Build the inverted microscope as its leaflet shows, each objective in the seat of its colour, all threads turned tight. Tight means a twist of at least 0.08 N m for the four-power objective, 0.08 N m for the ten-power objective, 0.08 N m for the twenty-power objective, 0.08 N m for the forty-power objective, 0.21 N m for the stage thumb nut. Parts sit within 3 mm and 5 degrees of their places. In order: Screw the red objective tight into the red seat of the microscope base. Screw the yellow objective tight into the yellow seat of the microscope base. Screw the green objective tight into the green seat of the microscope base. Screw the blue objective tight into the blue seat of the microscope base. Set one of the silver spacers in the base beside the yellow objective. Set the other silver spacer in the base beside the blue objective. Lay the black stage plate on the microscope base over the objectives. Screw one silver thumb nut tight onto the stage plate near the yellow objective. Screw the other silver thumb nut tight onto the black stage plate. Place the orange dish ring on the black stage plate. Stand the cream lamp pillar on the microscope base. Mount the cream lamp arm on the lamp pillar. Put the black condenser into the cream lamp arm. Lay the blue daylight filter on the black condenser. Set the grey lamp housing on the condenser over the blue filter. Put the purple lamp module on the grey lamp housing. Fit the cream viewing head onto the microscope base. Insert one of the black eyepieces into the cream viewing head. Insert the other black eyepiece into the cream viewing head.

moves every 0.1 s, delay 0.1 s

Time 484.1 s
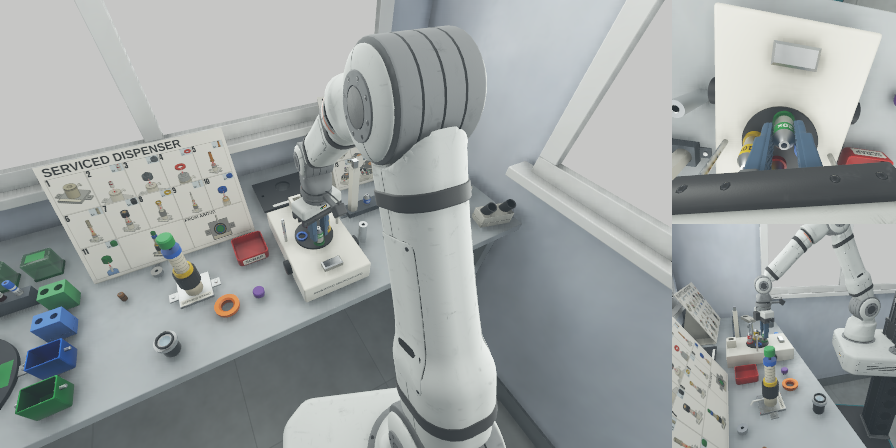C546 R489647381500600500419500442022e515528314

hold
hold
R500500500500496500510
R500500500500489500508
R500500500500470500500
R500500500500450500500
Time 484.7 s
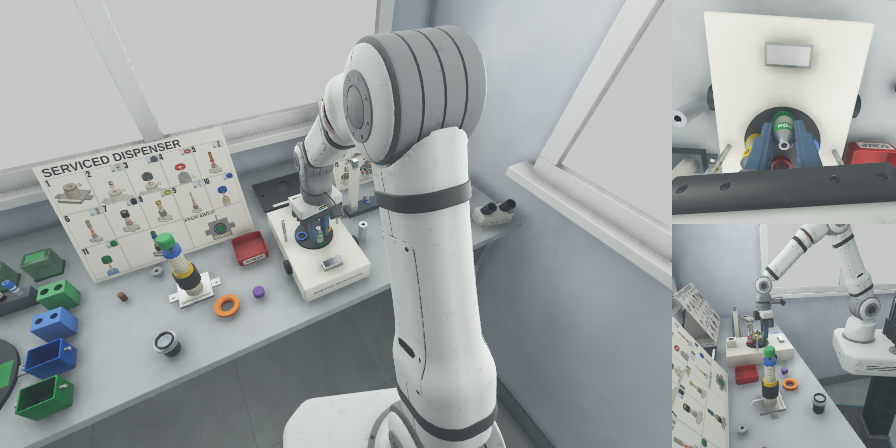C546 R489647381500600500419500441022e515528314

R500500500500439500500
R500500500500437500500
R500500500499437500500
R500500500499437500500
R500499500500437501500
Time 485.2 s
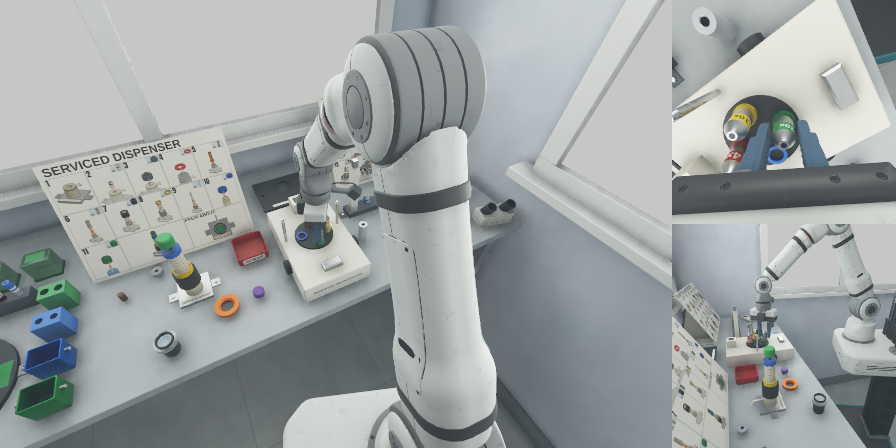C546 R489647381500600500506500400030e515528314

R500499500500437501500
R500499500500437500500
R500500500500437500500
R500500500500437500500
R501500499499437500500
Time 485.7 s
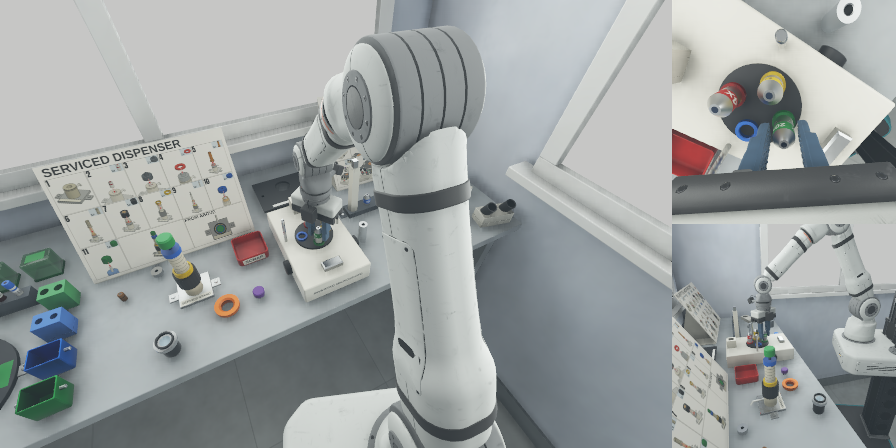C546 R489646381500600500593500462030e515528314

R500500499499437500500
R500500500500437501500
R500499500500437501500
R500499500500437500500
R500500500500437500500
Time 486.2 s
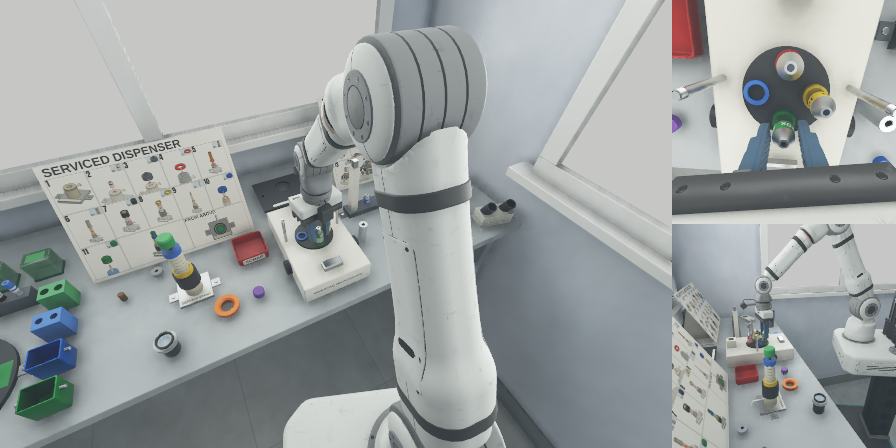C546 R489646381500600500574500567030e515528314

R500500500500437500500
R500500500500437500500
R500500500500437500500
R500500500499437501500
R500500500499437501500
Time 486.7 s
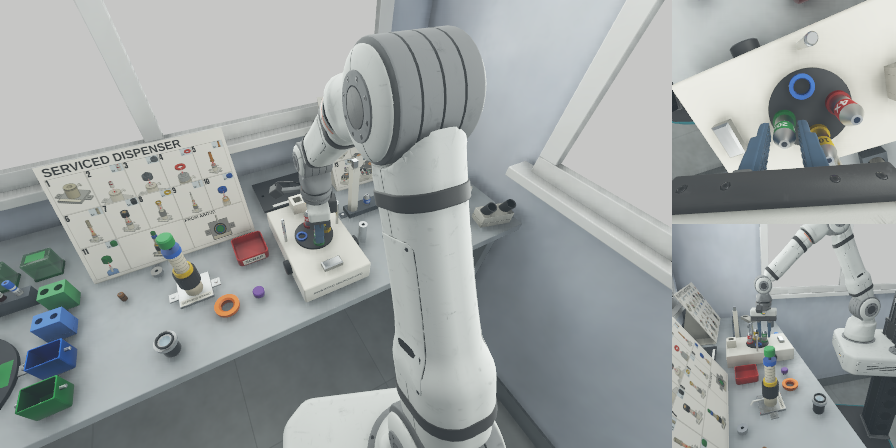C546 R489646381500600500472500596030e515528314

R500500500500437501500
R500500500501437500500
R500499500500437500500
R500499500500441500500
R500500500500462501500
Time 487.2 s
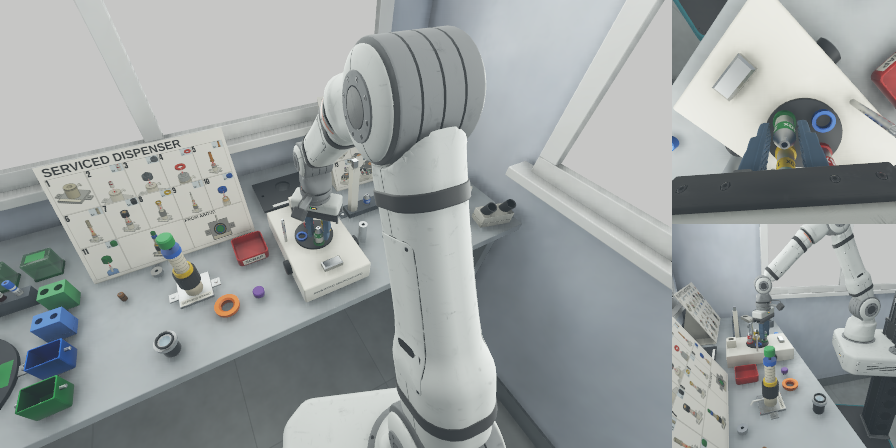C546 R489646381500600500401500517030e515528314

R500500499500484500500
R500500499500497500500
R500500500
hold
hold
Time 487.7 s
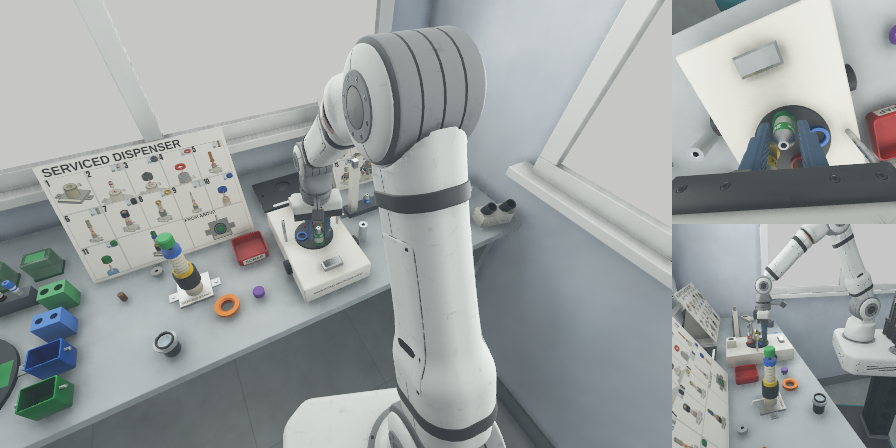C546 R489646381500600500402500482030e515528314

hold
R500500500500504500485
R500500500500511500500
R500500500500531500500
R501500500500550500500
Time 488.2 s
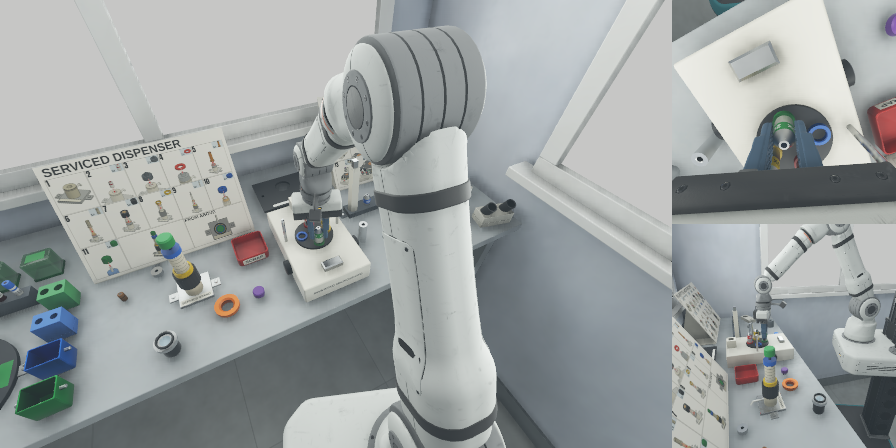C546 R489646381500600500400500493022e515528314

R501500500500561499500
R501500500500563499500
R501500500500563499504
R501500500500563499500
R501500500500563499500
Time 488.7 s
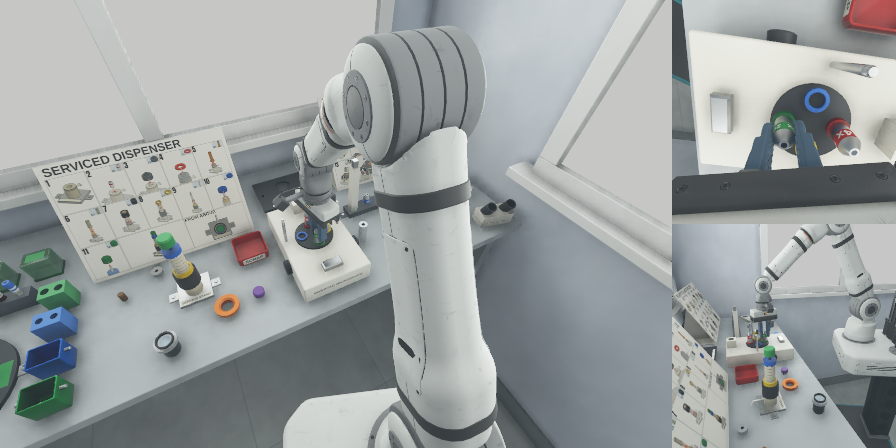C546 R489647381500600500447500585022e515528314

R501500500500563499500
R501500500500563499500
R501500499500563499500
R501500499499563499500
R501500499499563499500
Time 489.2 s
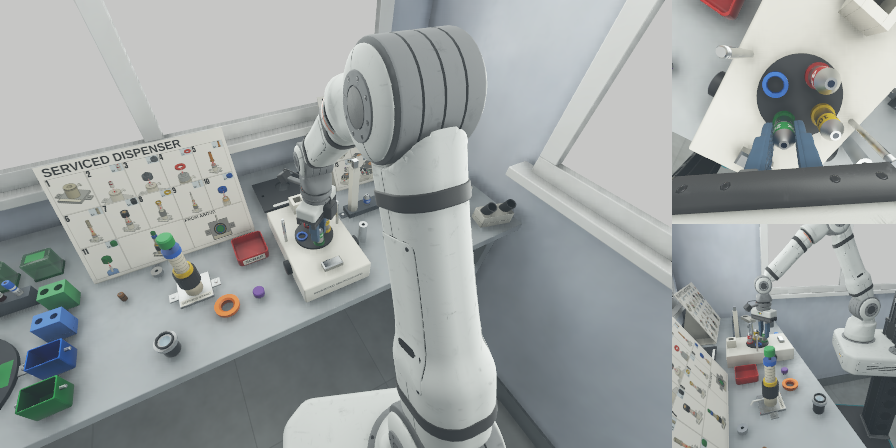C546 R489647381499600501553500585022e515528314

R501500499499563499500
R501500499499563499500
R501500499499563499500
R501500499499563499500
R501500499500563499500
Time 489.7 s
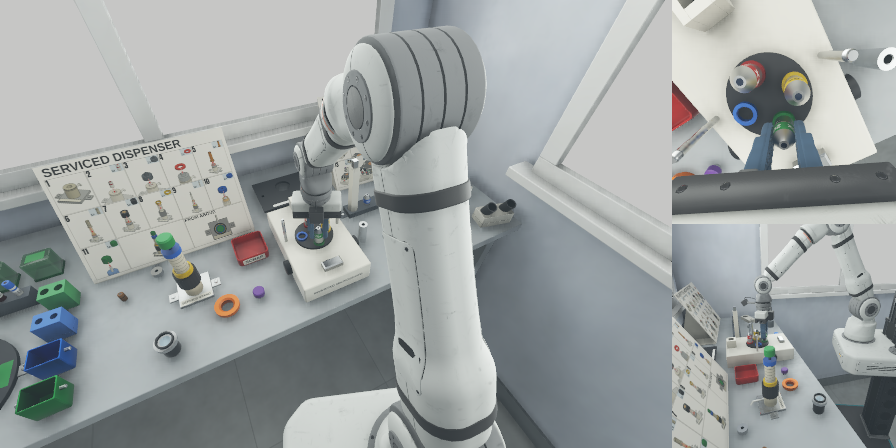C546 R489647381500600501599500489022e515528314

R501500499500563499500
R500500499500563499500
R500500499500563499500
R500500499499563499500
R500500499500563500500
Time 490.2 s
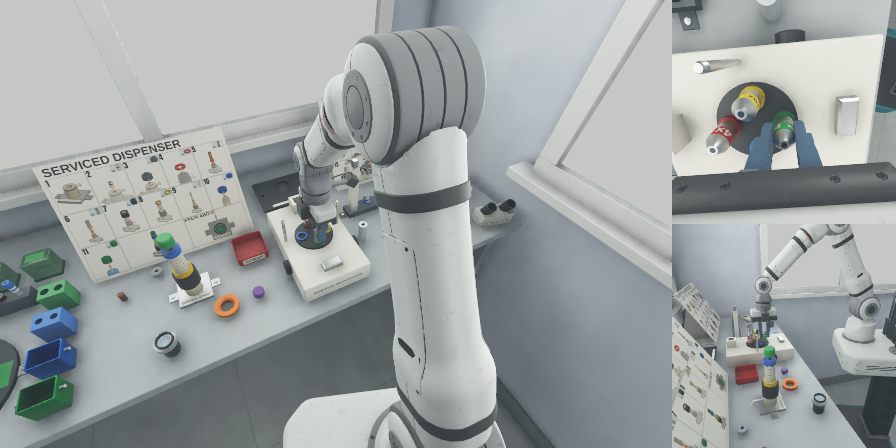C546 R489647381500600501533501406022e515528314

R500500499500563499500
R500500499499563499500
R500500500500563500500
R500500500500559500500
R500500500500539500500
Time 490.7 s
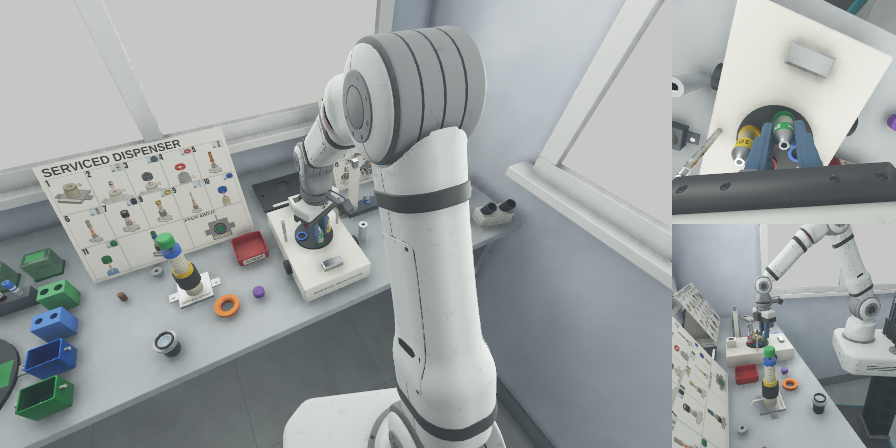C546 R489647381500600500430500429022e515528314

hold
hold
hold
R500500500500496500510
R500500500500489500508
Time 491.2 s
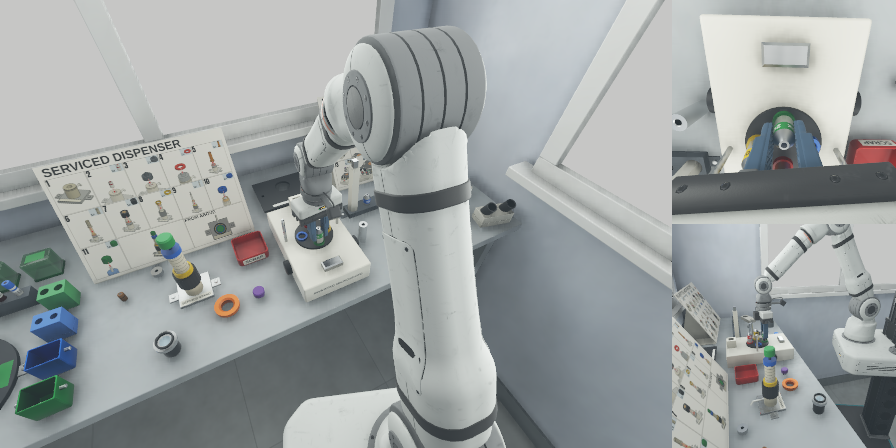C546 R489647381500600500416500446022e515528314

R500500500500472500500
R500499500500455500500
R500499500500445500500
R500500500500443500500
R500500500500443500500
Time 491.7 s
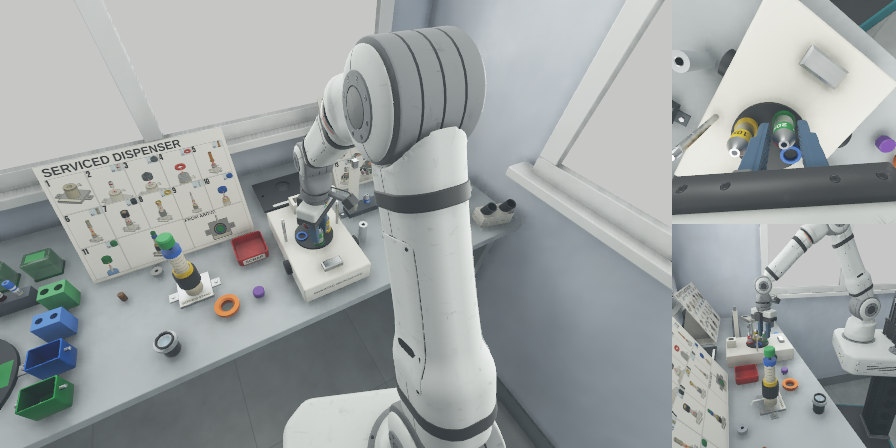C546 R489647381500600500467500406030e515528314

R500500500499443500500
R500499500499443500500
R500500500500443501500
R500500499500443501500
R501499499500447500500
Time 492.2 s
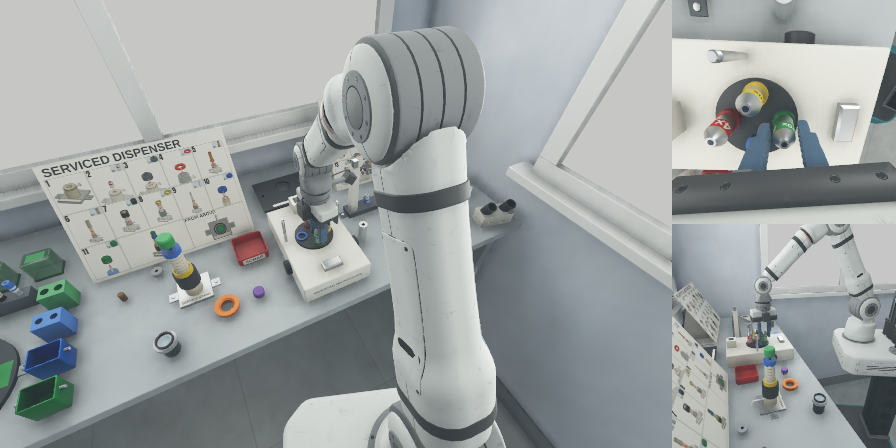C546 R489647381500600500563500422030e515528314

R500499500500466500500
R500500500
R500500500500498500500
hold
R500500500500500500485
R500500500500504500500
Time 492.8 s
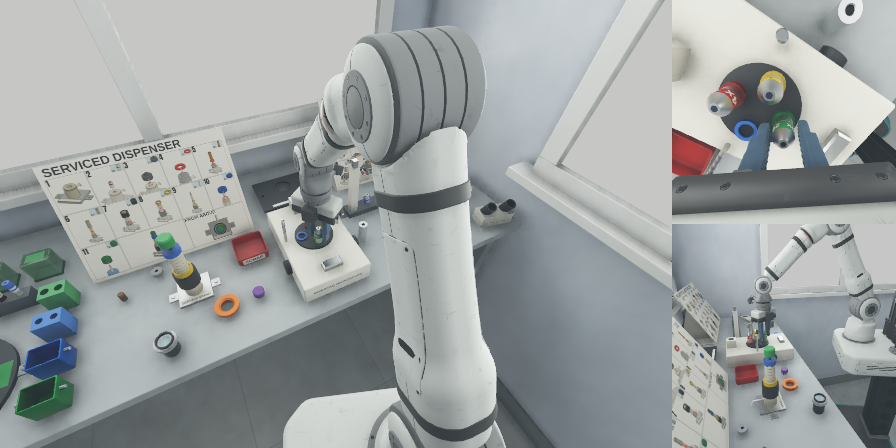C546 R489647381500600500588500453030e515528314

R500500500500511500500
R500500500500528500500
R501500499500545500500
R501500499500555500500
R501500499500557499500
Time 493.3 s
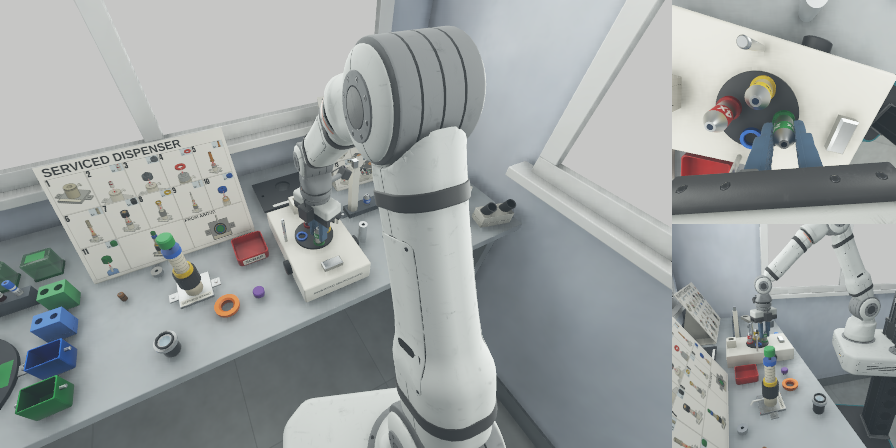C546 R489647381500600500566500425022e515528314

R501500499500557499504
R501500499500557499500
R501500499500557499500
R501500499500557499500
R501500499500557499500
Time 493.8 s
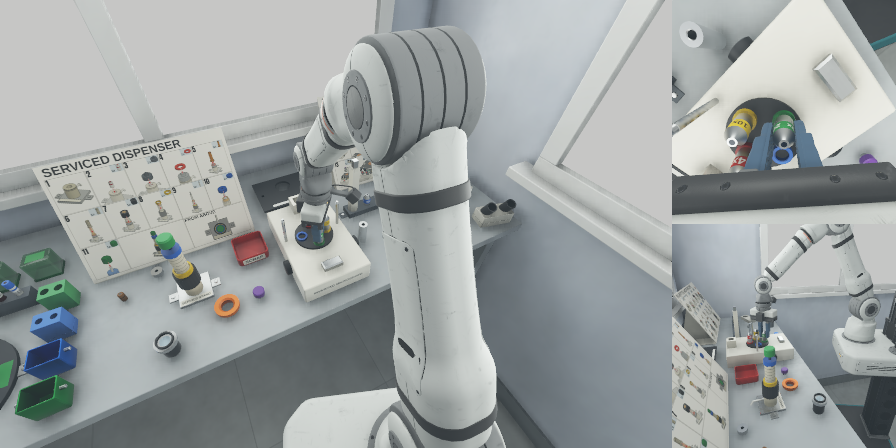C546 R489647381500600500471500404022e515528314

R501500499500553499500
R501500499499534499500
R501500499499514499500
hold
hold
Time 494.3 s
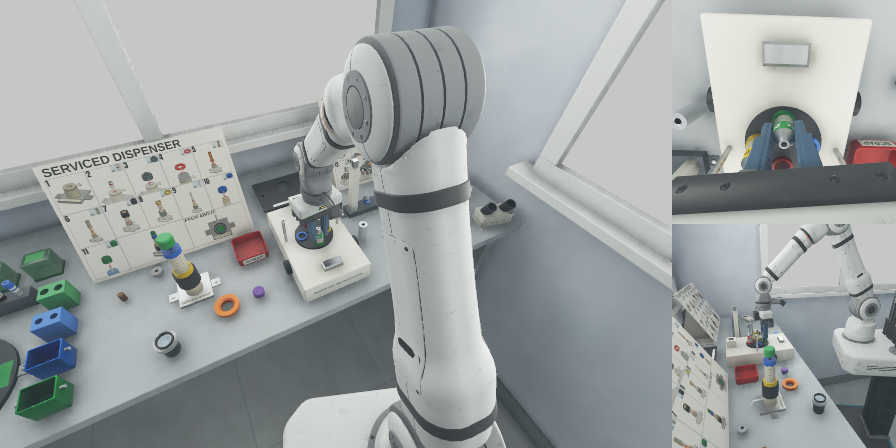C546 R489647381500600500416500446022e515528314

R501500499500496500510
R501500499500489500508
R501500499500471500500
R500499500500453500500
R500499500500443500500
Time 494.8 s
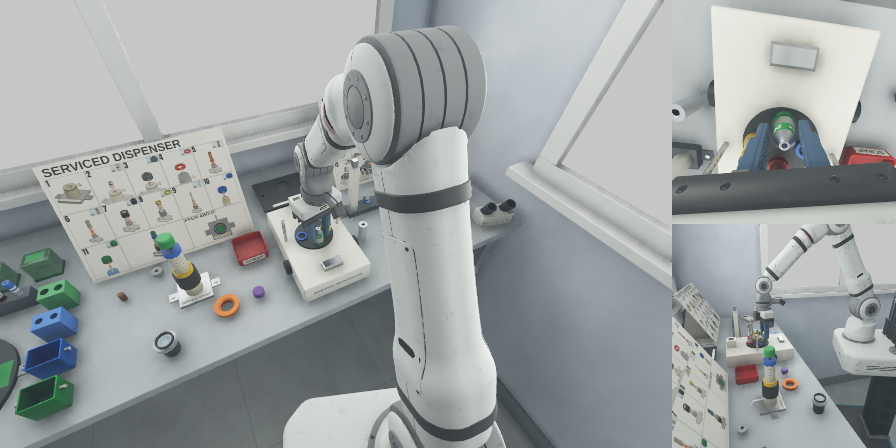C546 R489647381500600500427500432032e515528314

R500500500500441500500
R500500500500441500500
R499500500499441500500
R499499500499441500500
R500500500500445500500
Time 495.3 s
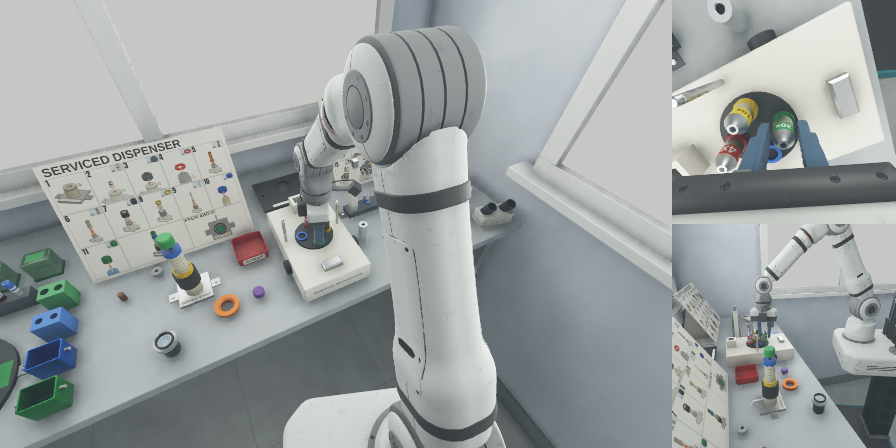C546 R489647381500600500521500402030e515528314

R500500500500465501500
R500500500500486500500
hold
R500500500500500500500
hold
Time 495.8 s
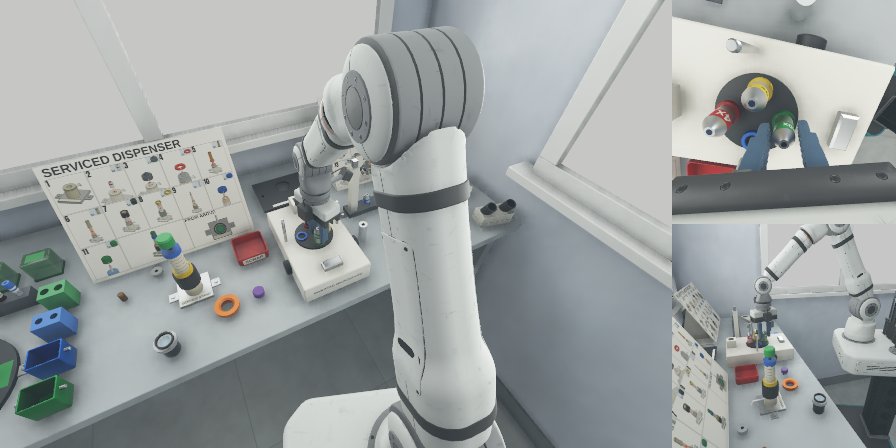C546 R489647381500600500567500426030e515528314

hold
R500499500500504500485
R500499500500511500500
R500500500500529500500
R500500500500547500500
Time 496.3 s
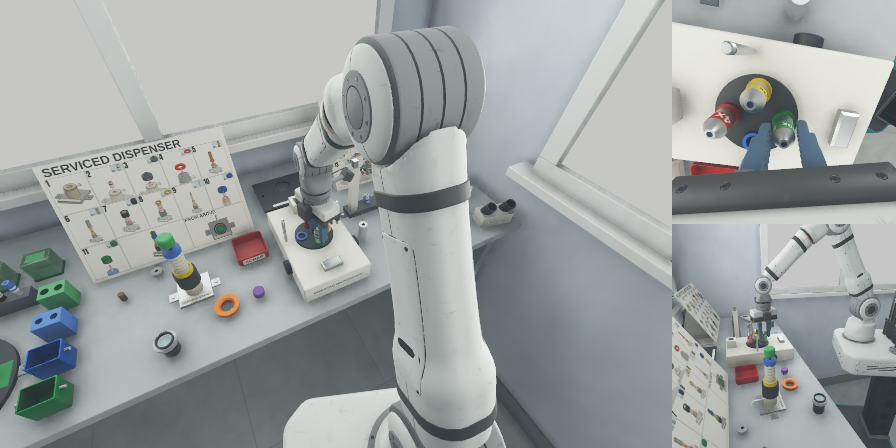C546 R489647381500600500562500422023e515528314

R500500500500557499500
R500500500500559499500
R500500500500560499500
R500500500500560500500
R500500500500560500500
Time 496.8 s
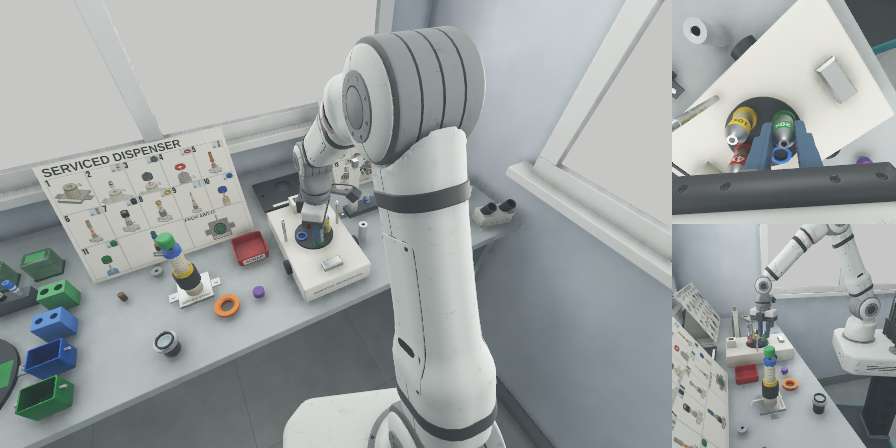C546 R489647381500600500474500403023e515528314

R500500499500557500500
R500500500500537500500
R500500499499516500500
hold
R500500500500501500504
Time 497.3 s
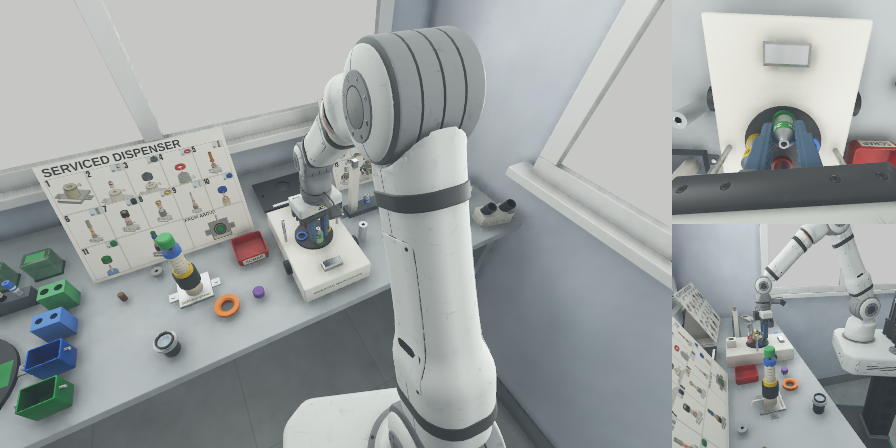C546 R489647381500600500416500446022e515528314

hold
hold
R500500500500501500511
R500499500
R500498500500500500500
R500495500
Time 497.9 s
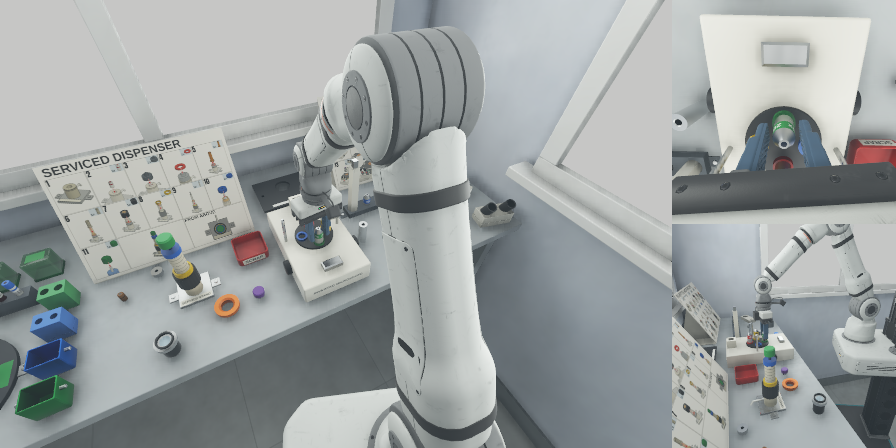C546 R489647381500600500415500447033e515528314

R500486499
R501475500500498500500
R505464504501489501500
R510460510501478502500
R515469515502467503500
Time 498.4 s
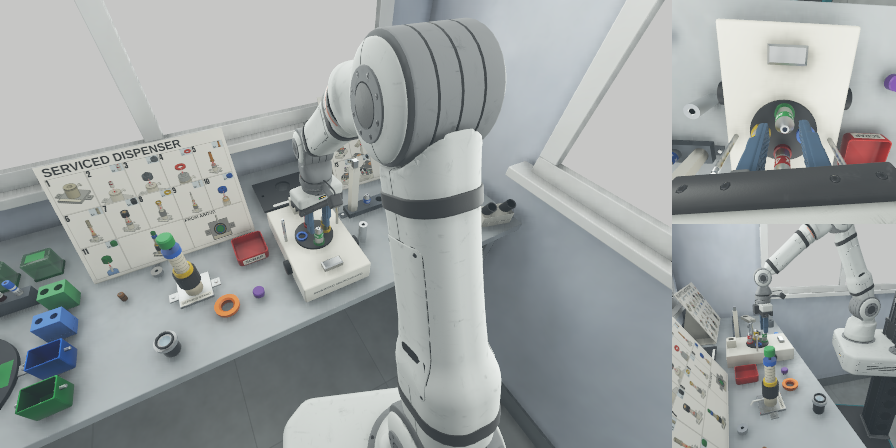C546 R490637381500600501419500442033e517525310

R519482518503459504500
R520492520504455504500
R520495520505454503500
R520498520505454503500
R520499520506454503500
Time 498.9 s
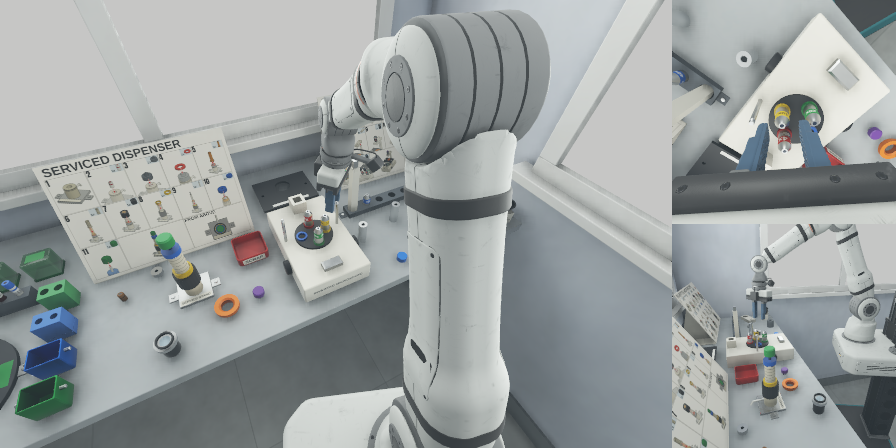C546 R499628390492600504475502403033e523524309

R519501520507454503500
R518503519507454502500
R518505519508454502500
R518507520509454502500
R518509519509454502500
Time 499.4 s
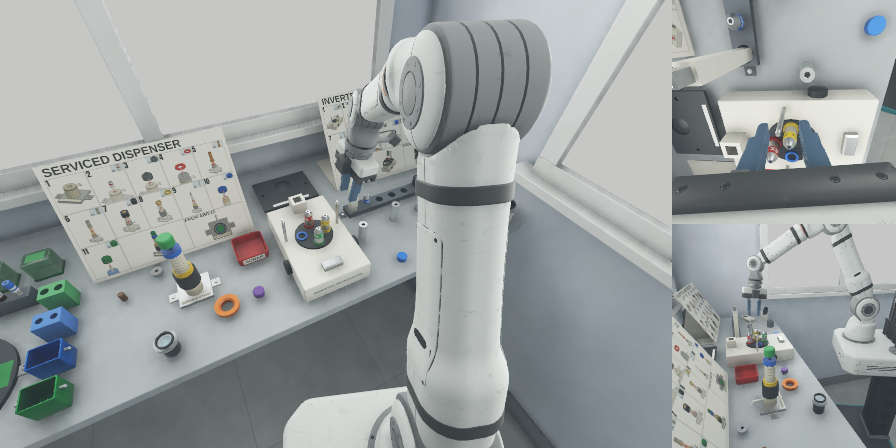C546 R509628401484599506553513416033e527527315

R518510519510454501500
R518511519511455501500
R519512519511455501500
R519512519512455501500
R519513520512455501500
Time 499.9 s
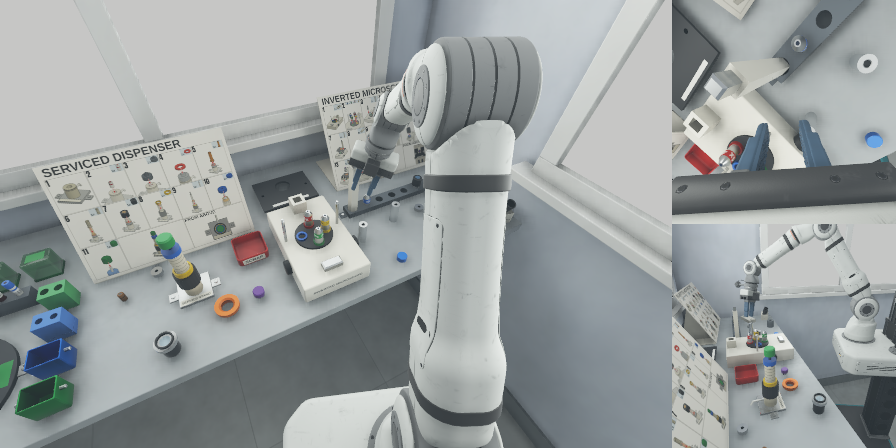C546 R518634410477597507596524484033e532532324

R518513520513455501500
R516513520514456501500
R511513521515456501500
R506512522516456502500
R497514524517457502500
